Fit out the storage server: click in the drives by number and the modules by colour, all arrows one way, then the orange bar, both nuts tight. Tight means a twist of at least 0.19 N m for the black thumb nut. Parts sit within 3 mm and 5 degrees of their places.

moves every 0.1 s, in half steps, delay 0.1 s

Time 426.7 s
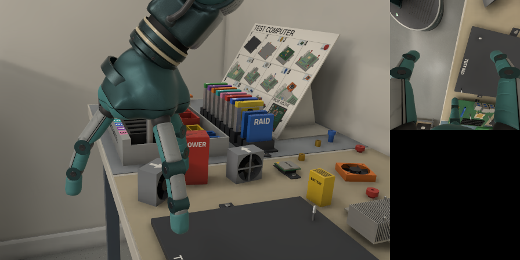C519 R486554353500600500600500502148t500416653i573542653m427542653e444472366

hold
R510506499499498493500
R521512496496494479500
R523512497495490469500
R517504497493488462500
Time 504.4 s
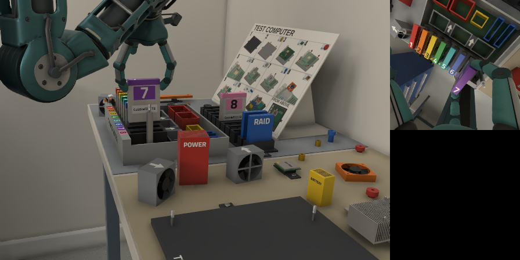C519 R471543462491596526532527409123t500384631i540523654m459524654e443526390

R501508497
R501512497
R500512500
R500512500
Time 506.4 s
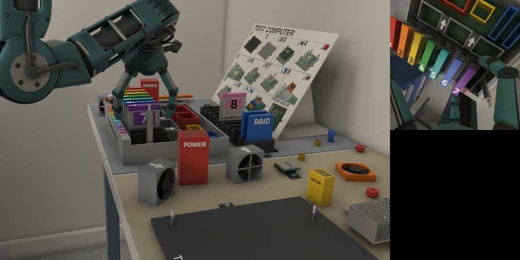C519 R471557462490596527531529409148t500384631i557533653m441534653e437525384

Ri492495500m510495500
Ri492496500m509495500
Rm505497500
hold
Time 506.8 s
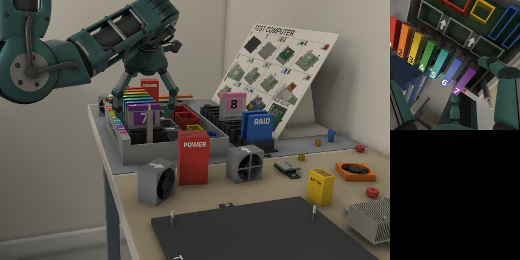C519 R471557462490596527531529409140t500384631i551530653m448530653e437525384

hold
hold
hold
R500472500
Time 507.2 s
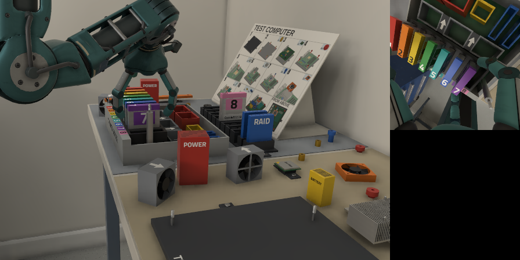C519 R471557462490596527531529409139t500384631i551529653m449529653e437525384

R504448502
R522456512
R541478519
R551492524
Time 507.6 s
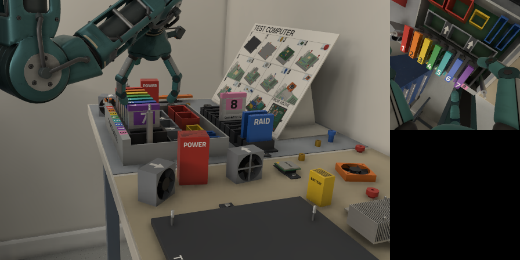C519 R474549463491596527531529409139t500384631i551529653m449529653e441526388

R549502523
R529514515
R509524503
R499528498
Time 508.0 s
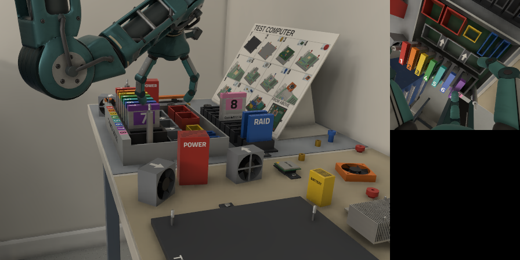C519 R482551467490596527531529409138t500384631i551529653m450529652e448526395

R499536498
R501534502m499501503
Rm500500504
Rm503499505
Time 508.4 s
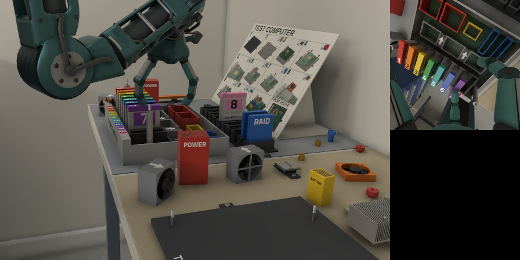C519 R481552467488596526530528409136t500384631i551529653m452528650e448526395

Rm505497505
R501526502m508495506
R502508503m509495505
R507488507m508496505
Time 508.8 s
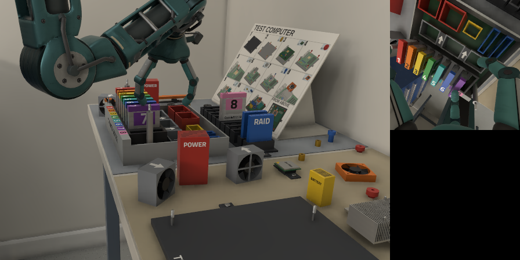C519 R481552466487596524529527408135t500384631i551529653m454526652e449526396

R522482524506498491500m502499504
R539482539503498493500m495503500
R558488553500500496500m492504497
R573494565498500497500
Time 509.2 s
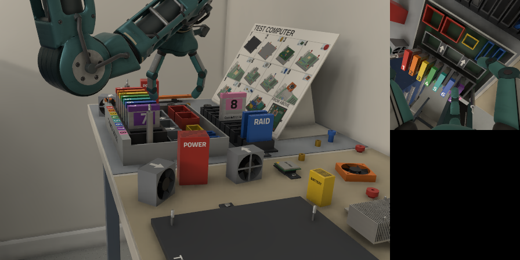C519 R487549472490596525531527409134t500384631i551529653m455526656e453526400

R580498572495500496500
R581498577495500496500m498501499
R581498577495500496500
R581498574495500496500
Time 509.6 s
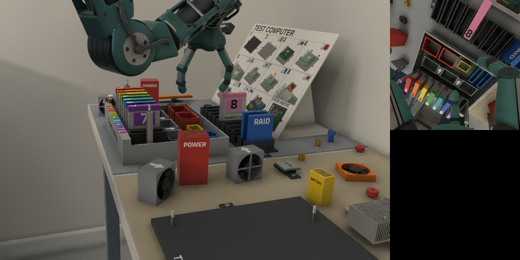C519 R505548488492597521532523408138t500384631i551529653m451529653e468520415

R579500570495500496500
R575504568495500496500
R554524551
R532544527499500498500
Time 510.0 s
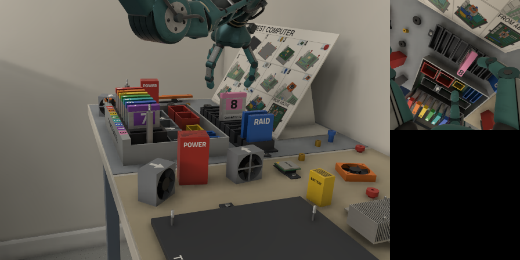C519 R521549503494598517533518407138t500384631i551529653m450529653e483508430

R513552508
R503542501
R499526498
hold
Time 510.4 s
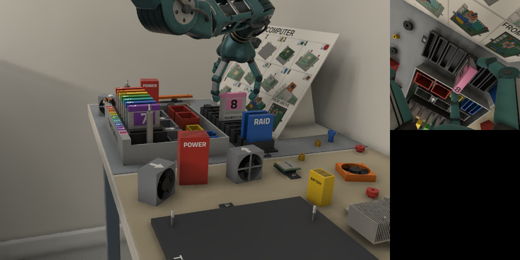C519 R524559505494599516533517407138t500384631i551529653m450529653e486505433

hold
hold
hold
Ri481489500m518490500
hold
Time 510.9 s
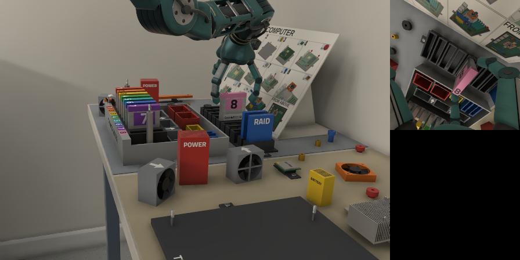C519 R524559505494598516533517407138t500384631i551529653m450529653e486505433

hold
Ri485491498m515491498
Ri481489496m519489496
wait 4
R498474501
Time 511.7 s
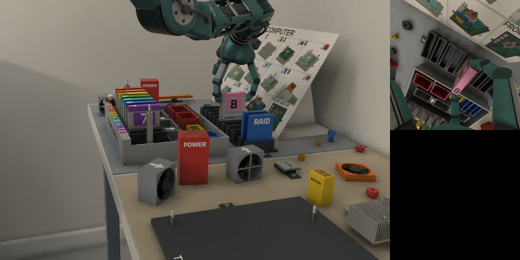C519 R524559505494598516533517407123t500384631i541523654m460523654e486505433

R498444501
R500426500
R496426493
R478444466
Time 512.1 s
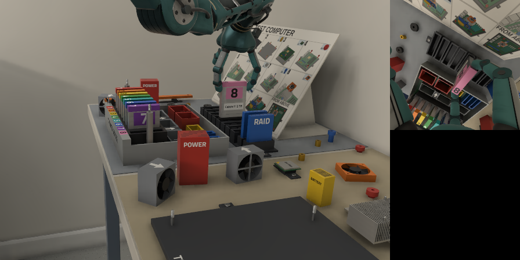C519 R524550505494598516533517407123t500384631i541523654m460523654e486505433

R457468437
R444486417
R439494409
R435500406
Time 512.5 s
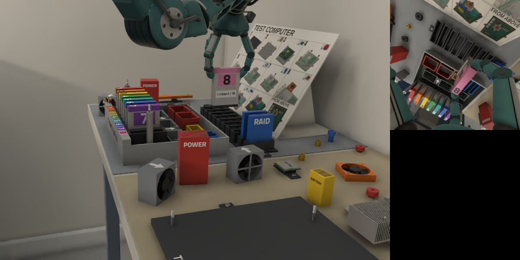C519 R516541494495598517533518407123t500384631i541523654m460523654e480512425

R436500408
R439502409
R435502411
R425500420501500502500
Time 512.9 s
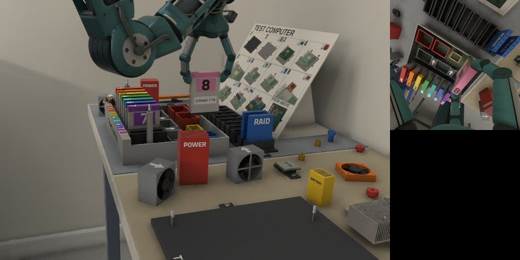C519 R502541474495598517533518407123t500384631i541523654m460523654e468521411

R413500432
R406500447
R407502463
R427508476
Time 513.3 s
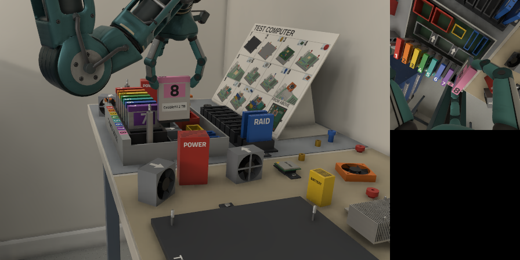C519 R484541459495598518532519407123t500384631i541523654m460523654e451526398

R454514484
R478510493
hold
R500500500
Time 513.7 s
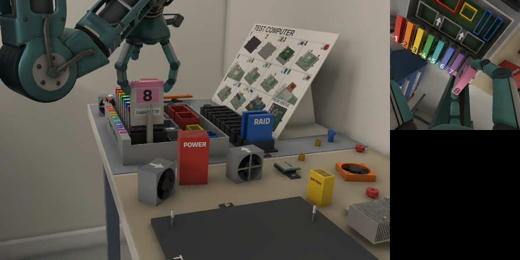C519 R473543455494598518532518407123t500384631i541523654m460523654e443526390

hold
hold
hold
hold
R502502499
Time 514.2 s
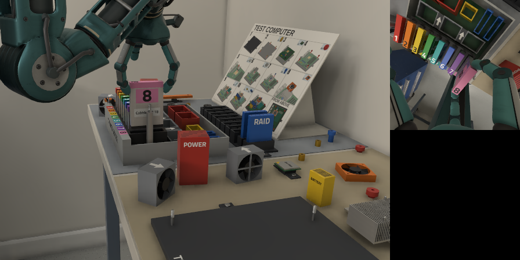C519 R473543455494598518532519407123t500384631i541523654m460523654e442526390

R502506499501498502500
R499512498
R499514498
R500512500
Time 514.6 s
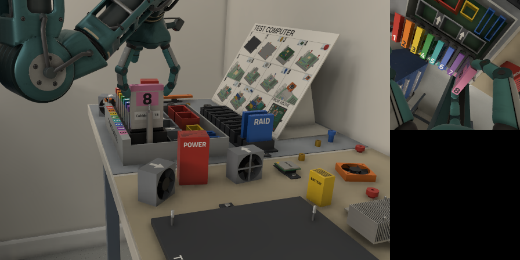C519 R473545455493598518533519408123t500384631i541523654m460523654e442526389

R500510500
R500506500
hold
hold
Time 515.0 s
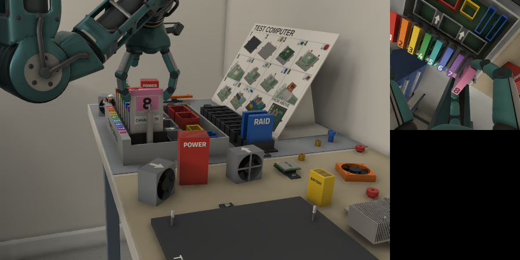C519 R473547455493598518533519408123t500384631i541523654m460523654e441526388

R500514500
R500532500
R499544498
R499544498
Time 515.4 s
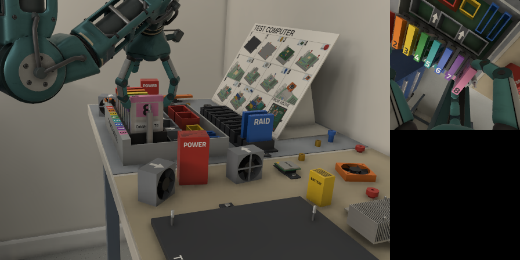C519 R473552455493598518533519408123t500384631i541523654m460523654e439526387

R500532500
R500516500
hold
hold
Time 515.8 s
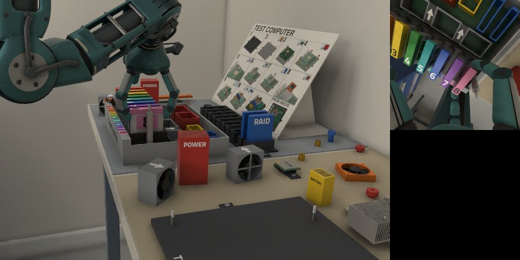C519 R473558455493598518533519408123t500384631i541523654m460523654e437525385

R500502500
hold
Ri507504500m493504500
Ri517510499m483510499
Ri524514497m477513498
R500502500i513507498m488507498
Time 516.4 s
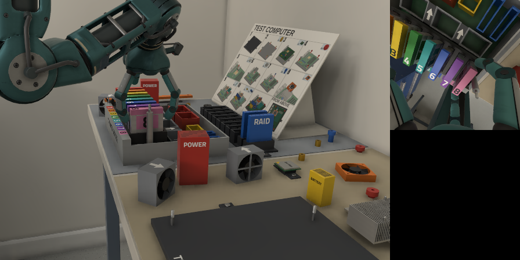C519 R473558455493598518533519408138t500384631i551529654m450529654e437525385

Ri498499499m502499499
Ri491495501m508495500
Ri492495500m507496500
Ri495497500
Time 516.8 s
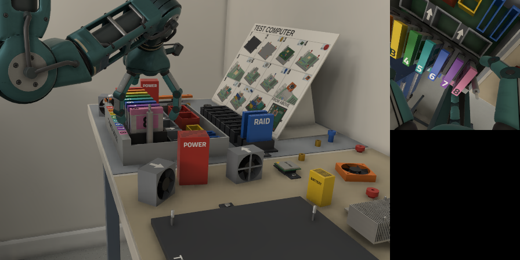C519 R473558455493598518533519408143t500384631i554531652m447531652e437525385

Rm502499500
hold
hold
R500472500
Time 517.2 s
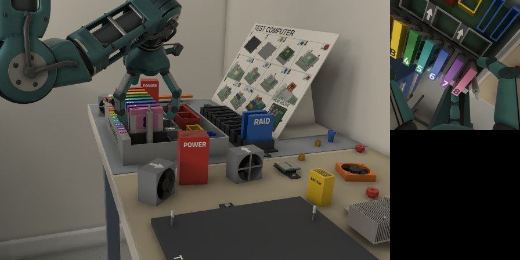C519 R473558455493598518533519408138t500384631i550529652m449529652e437525385

R504448502
R522454512
R541476519
R551494524
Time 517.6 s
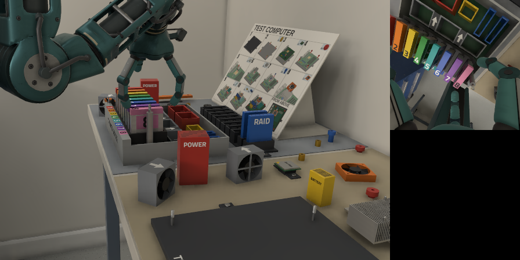C519 R476550456493598518533519408138t500384631i550529652m449529652e441526388

R549504523
R529514515
R509522503
R500528500
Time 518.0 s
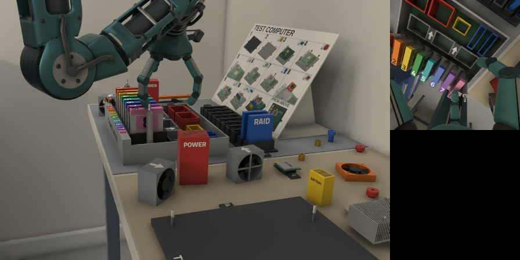C519 R484551460493598518533519408138t500384631i550529652m450529652e448526395

R499536498
R500534500m499500503
Rm503498505
Rm507496505
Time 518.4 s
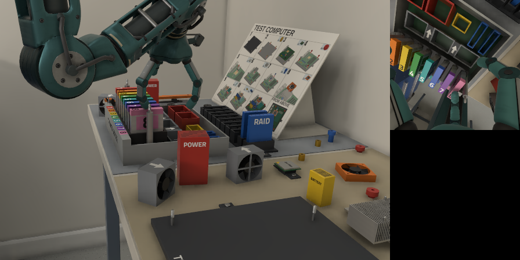C519 R483553460491598516532518407136t500384631i550529652m452528649e449526396

Rm510494506
hold
R502520503m510494505e474492479
R506506506m508495505e474476479
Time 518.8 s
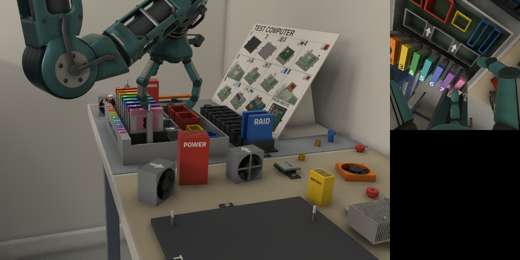C519 R483553459490598514532517407134t500384631i550529652m454526652e450526396

R504486507m504498504e475462480
R503466505m500500502e482456483
R497450499m494504499e489456490
R498450497m493504497e494458494
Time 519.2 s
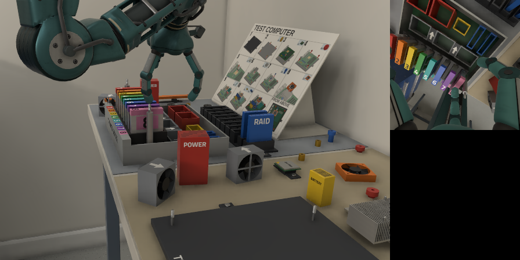C519 R484547461492598517533518407133t500384631i550529652m456525656e448519394

R499456498e496458498
R500460500e496458498
R501466502m499501499e495458496
R501478502e495464496
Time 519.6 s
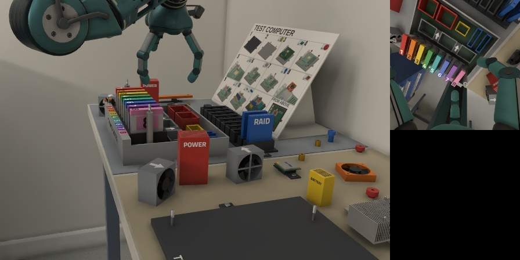C519 R484537460493598518533519408137t500384631i550529652m450529653e447510394

hold
hold
hold
hold
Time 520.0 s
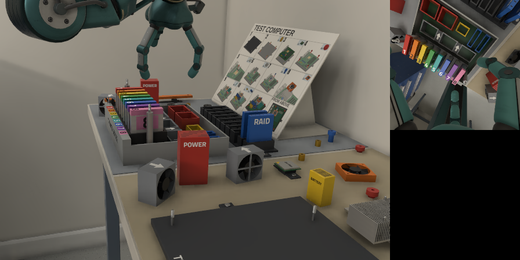C519 R484536460493598518533519408137t500384631i550529652m450529653e446505393

hold
R501558502
R506606501
R525574503
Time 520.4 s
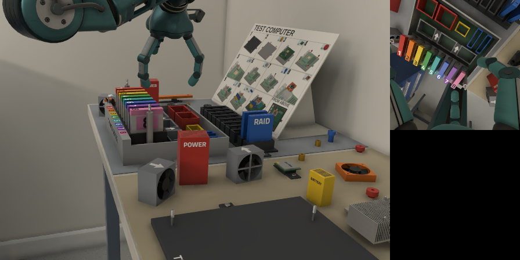C519 R484544460493598518533519408137t500384631i550529652m450529653e445505393

R552516507
R580494513499500498500
R595496515
R602498515499502498500
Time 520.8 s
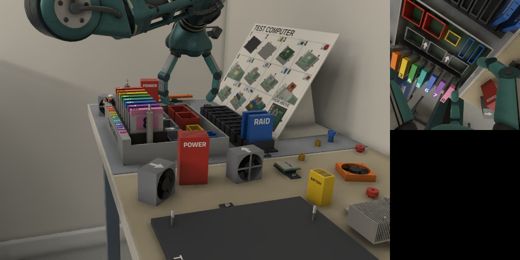C519 R497549462493598518533519408137t500384631i550529652m450529653e451505397

R602498515
R600498514499500498500
R601500513
R600506514499500498500
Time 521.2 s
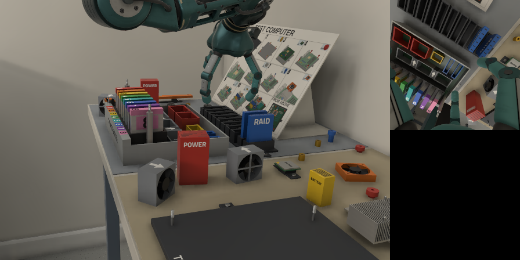C519 R519549465494598517533518407137t500384631i550529652m450529653e469501406

R592514514
R564524511
R537528505
R514520500
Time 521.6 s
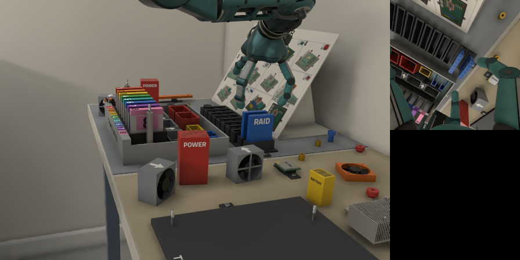C519 R536553468494598517533518407137t500384631i550529652m450529653e486493413

hold
hold
hold
Ri495497500m505497500
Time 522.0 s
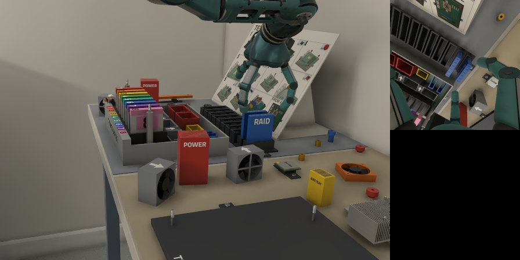C519 R537554468494598517533518407137t500384631i550529652m450529653e488492413

hold
hold
hold
hold
hold
